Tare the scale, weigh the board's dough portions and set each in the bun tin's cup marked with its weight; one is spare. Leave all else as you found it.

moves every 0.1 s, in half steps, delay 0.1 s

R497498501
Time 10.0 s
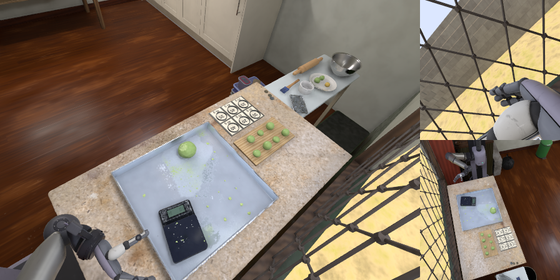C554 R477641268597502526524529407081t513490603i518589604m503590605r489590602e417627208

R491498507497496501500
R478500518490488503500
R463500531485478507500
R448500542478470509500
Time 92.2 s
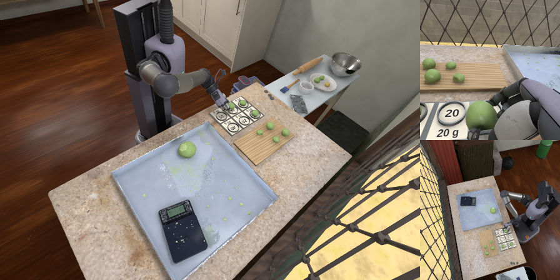C554 R544695447567573513520499402020t513515604i513561605m505536559r492534553e472634406

R542576571501486503500
R530572539
R516560519t500502500
R506538507t500499500i500501500
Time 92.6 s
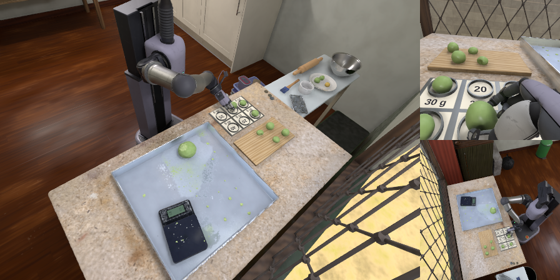C554 R550706458565574518527500404020t513515604i513561605m505536559r492534553e488639414

R501520503t500496500i500506500m500500502r500500502
Rt500493500i500509500m500500503r500500503
Ri500508500
Rt500496500i500505500
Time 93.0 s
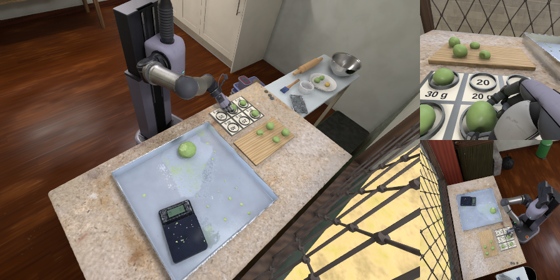C554 R551710459565574518527500404029t513510604i513568605m505536561r492534555e490642415

R499500502i500502500
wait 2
R496474500
R494446498
R501414485501502498500
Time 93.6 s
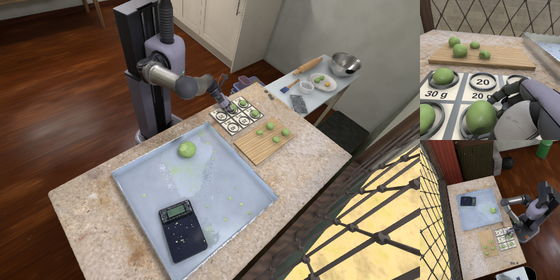C554 R551709459565574518527500404034t512507604i513571605m505536562r492534556e490642415

R511398470
R536412445501504496500e441470474
R559438422500506496500e451490471
R578464405500508494500e469510475
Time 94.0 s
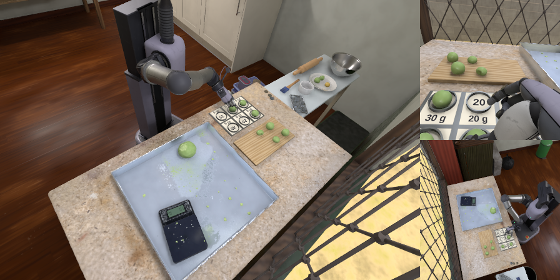C554 R552695454566573518526500404034t512507604i513571605m505536562r492534556e482634412

R586480396500510494500
R589490394500510494500
R588496392500510494500
R588502392500508494500
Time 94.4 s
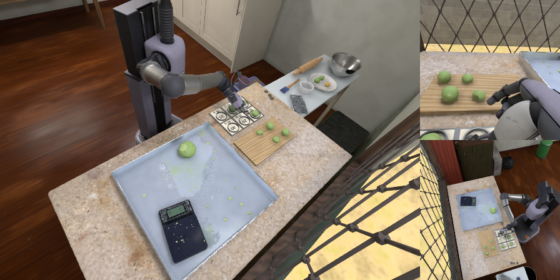C554 R565691439569571515521500402034t512507604i513571605m505536562r492534556e478636408

R588506392501508492500
R587510394501508492500
R585514399501508492500e532538506
R572514416500508494500e533536508
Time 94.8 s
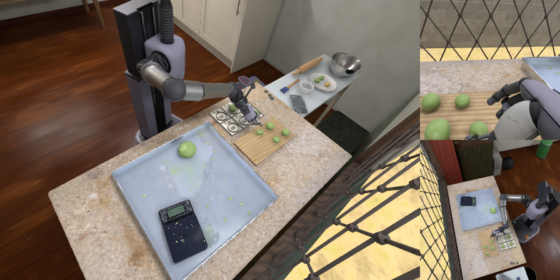C554 R580691421572569512517500401034t512507604i513571605m505536562r492534556e480640408

R554514435500506496500
R533508463
hold
R506500496
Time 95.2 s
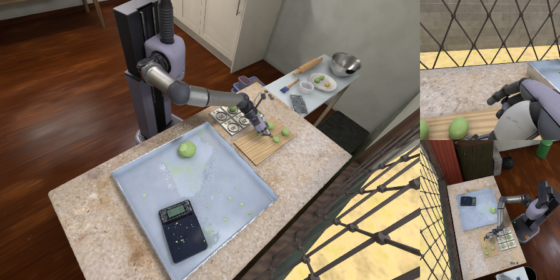C554 R590694409574567510513500401034t512507604i513571605m505536562r492534556e484645409

hold
hold
hold
R515518506t500499500i500501500
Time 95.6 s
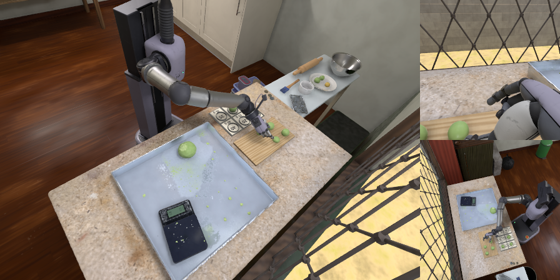C554 R591694408574566510513500401034t512507604i513571605m505536562r492534556e485645409

R532538506
R550562508
R560574510
R554566510
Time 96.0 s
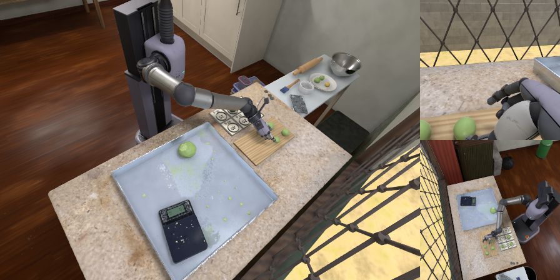C554 R596700408574567510513500401035t512507604i513572605m505536562r492534556e489648412

R541552509t500505500i500495500
R526530505t500512500i500487500
R514516503t500512500
R506506502t500502500i500498500r500500499
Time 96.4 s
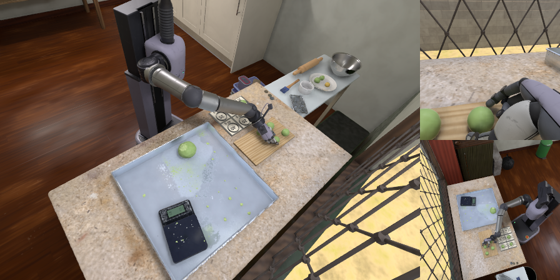C554 R603709409574566510513500401024t512514605i513564605m505536562r492534556e497655417

Rt500501500i500499500m500500499r500500498
Rt500501500i500498500m500500498
hold
Rt500503500r500500499
R499494504i500498500
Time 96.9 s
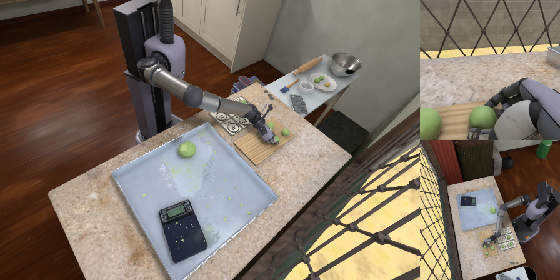C554 R603709409574566510513500401019t513516605i513561605m505536560r492534554e497656418

R499470502t500503500i500497500
R499444502
R499428502t500503499m500501499
R499430502i500497499
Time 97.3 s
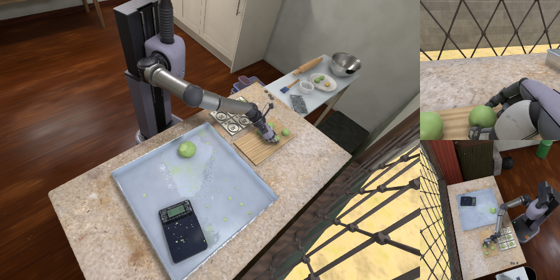C554 R603706409574566510513500401017t512518605i513559605m505536560r492534553e497654418

R499450502
R499470502
Rt500502500
hold
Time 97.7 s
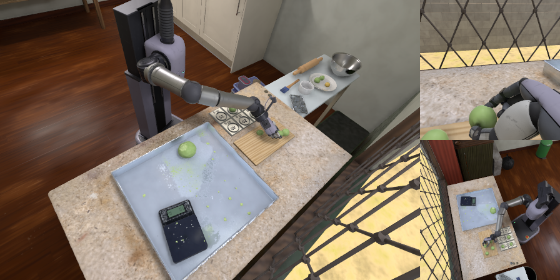C554 R603697409574566510513500401016t512519604i513558605m505537559r492534553e496650418

hold
hold
R480492484500506500500
R461484462500510500500e466490470
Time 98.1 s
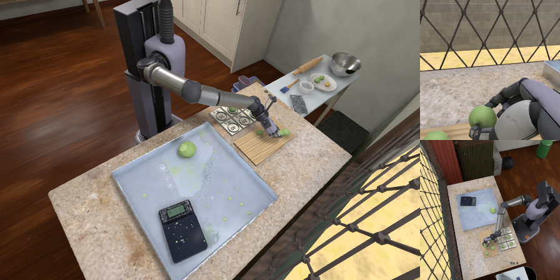C554 R603697409574566510513500401016t512519604i513558605m505537559r492534553e496650418

R435476435500516500500e447484454
R416472417500520500500
R405472407500524500500
R401476401500526500500
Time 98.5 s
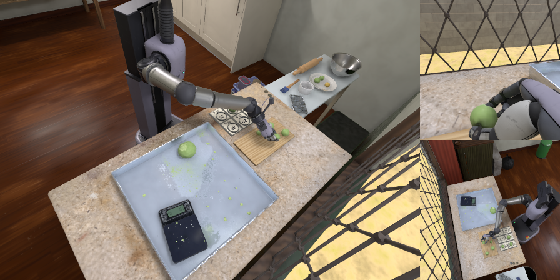C554 R595694400575566504506500400016t512519604i512558605m505537559r492534553e489647412

R401482401500526500500
R399488398500526500500
R399492398500526500500
R399496398500526500500e422508464
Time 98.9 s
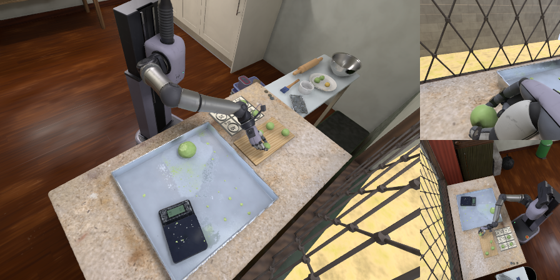C554 R579691384575566494491500400016t512519604i512558605m505537559r492534553e476644404

R399496400500526500500
R399498400500526500500
R399498398498526499500
R399498398498526499500
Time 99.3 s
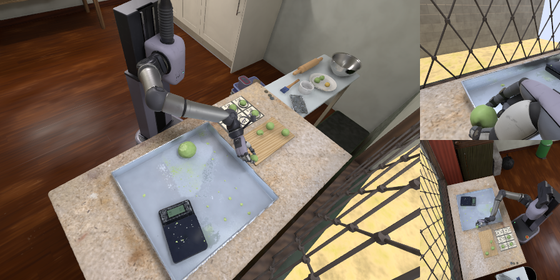C554 R563691366573566483477500403016t512519604i512558605m505537559r492534553e463645399

R399498398500526500500
R399498398500526500500
R399498398500526500500
R399500398499526502500
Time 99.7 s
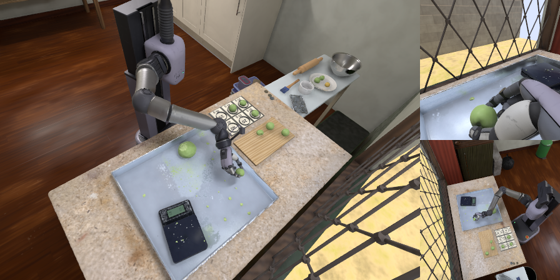C554 R546690349570566473464500407016t512519604i512558605m505537559r492534553e452647396

R399498398500526500500
R399498398500526500500
R399498398498526499500
R401498399498526499500e471518498
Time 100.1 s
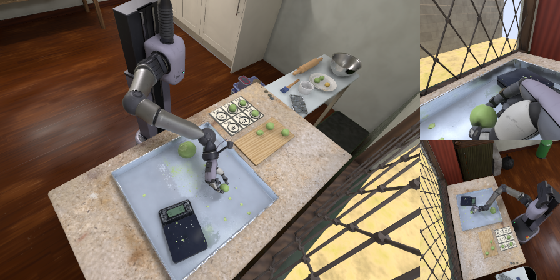C554 R530691332566566463451500413016t512519604i512558605m505537559r492534553e444649395

R399500398500526500500e480520497
R400502396500526500500
R399508398500526500500
R404514402498524499500
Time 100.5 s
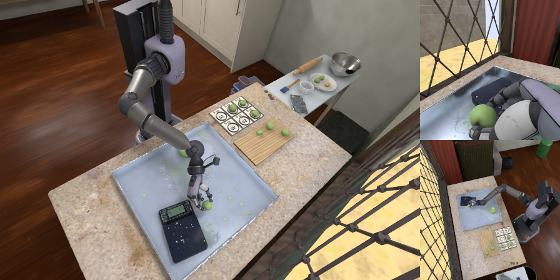C554 R514691315560566454439500421016t512519604i512558605m505537559r492534553e440652395

R418536418497522501500
R438556438497516501500
R463560463499510502500
R483552483
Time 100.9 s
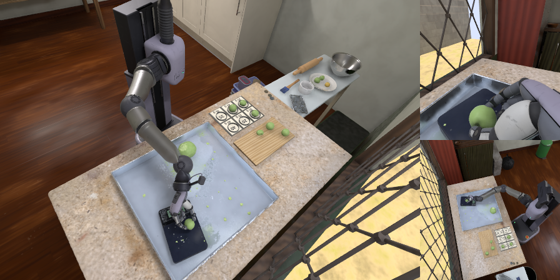C554 R499696300554566447430500429016t512519604i512558605m505537559r492534553e442654394

R493534495t500499500i500502500m500500501
R497520501t500492501i500509501m500500502r500500501
R499508502t500488500i500513500r500500502
R499502504t500489500i500511500m500500502
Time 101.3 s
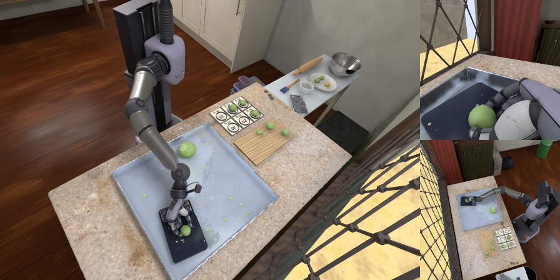C554 R497703298552566446428500430020t512517605i512562605m505537560r492534553e444657394

R495490509t500494500i500506500
R488480515r500500501
R485476518
R485476518
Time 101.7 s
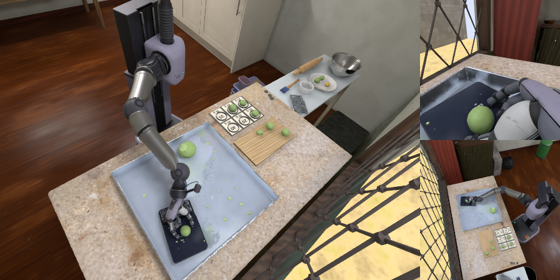C554 R497703298552566446428500430035t512507605i512572605m505537562r492534555e443656394

R491482514
R495490509
hold
hold
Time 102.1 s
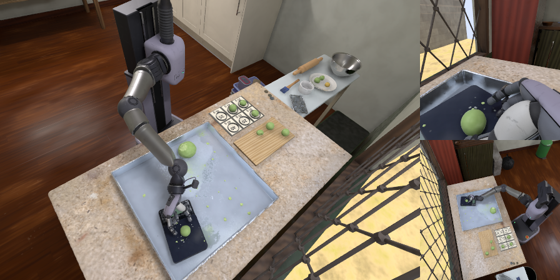C554 R495700300552566446428500430036t512506605i512572606m505537562r492534556e438655394

hold
hold
hold
hold
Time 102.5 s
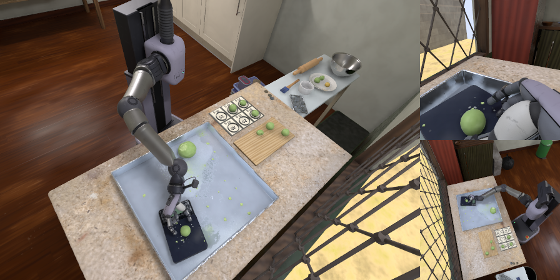C554 R494700301552566446428500430036t512506605i512572606m505537562r492534556e438655394

hold
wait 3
R504506495
R511512489
R514518486
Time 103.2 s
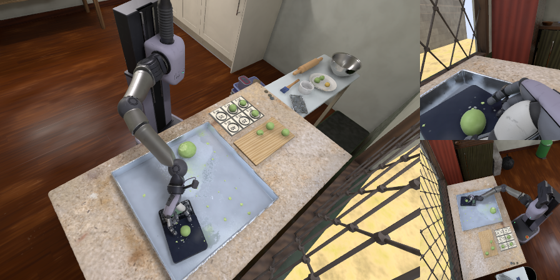C554 R495701300552566446428500431036t512506605i512572606m505537562r492534556e439656394

R516518487t500502500i500497500
R511514489t500510500i500489500
R507508494i500489500
Rt500509500i500493500
